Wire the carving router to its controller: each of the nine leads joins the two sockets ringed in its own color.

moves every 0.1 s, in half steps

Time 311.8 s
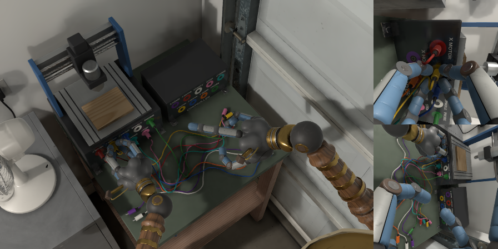C560 R518800407428563530518475595032t500474663i646500658m500526663r354500657e637818336 L431850427443519580434431470025t500522679i522500678m500477679r478500679e453814269

Lm501501500
Lt500497500i498500501m501504500r503500500
Lt500495500i495500500m500506500r506500500
Lt500495500i494500500m500506500
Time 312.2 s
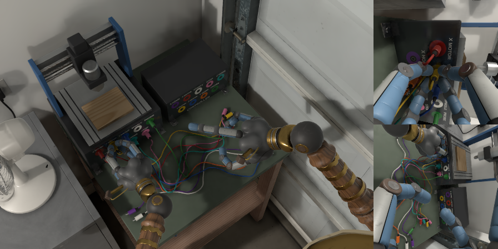C560 R519800407428563530518475595032t500474663i646500658m500526663r354500657e637818336 L430849426443519580434431470018t500518679i519500680m500481680r482500680e452814269

Lt500495499i493500499m500506499r506500499
Li493500499m500507499r506500499
Lt500500499i499501499m500506499r506500500
Lm500507499r501500500
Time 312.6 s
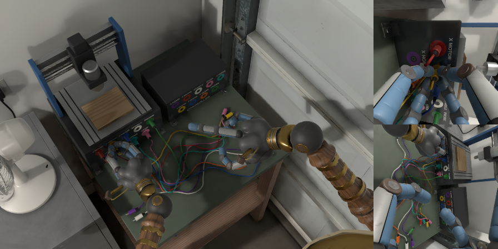C560 R519800407428563530518475595032t500474663i646500658m500526663r354500657e637818336 L430850426443519580434431470013t500518679i518500680m500484680r486500680e453814269

Lt500495498i491500496m500508496r506500496
Lt500486493i478500488m500519488r518500488
Lt500480489i469500481m500528480r528499481
Lt500484491i475500485m500523485r523500486
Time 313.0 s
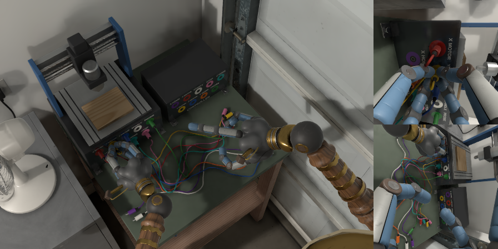C560 R519800407428563530518475595032t500474663i646500658m500526663r354500657e637818336 L430849426443519580435431470009t500515679i515499679m500487679r487500679e452814269

Lr522500486
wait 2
L496498502
L494498507
L487498515494500496500t500484490i474501483m500524484r524500484
L481496521491498495500t500482489i471501481m499527482r526500482
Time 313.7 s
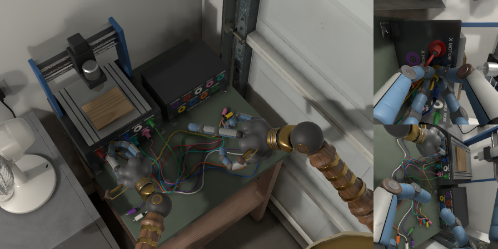C560 R519800406428563530518475595032t500474663i646500658m500526663r354500657e637818336 L430849427443521580434431471008t500515678i515499679m501487679r488500678e452813271

L484500522499492498500t500480488i468501479m499529479r529500480
L484504524509488505500t500480487i467501477m499531477r530501479
L481506521513498510500m499531478
L477508517513512510500
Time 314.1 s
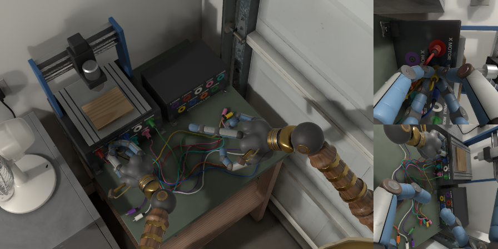C560 R519800406428563530518475595032t500474663i646500658m500526663r354500657e636818336 L430850428439516577437430465007t500515678i515499679m501488678r489500677e455812274

L473504514503520501500
L472500515490520493500
L477498517490506493500
L483500521497490497500
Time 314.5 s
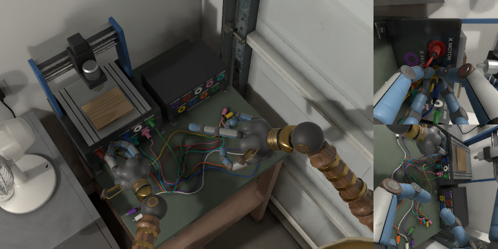C560 R519800406428562530518475595032t500474663i646500658m500526663r354500657e637818336 L430849428447519583433431473008t500514677i515499678m500487678r488499678e451813270

L484502522500490500500
hold
hold
L489500505
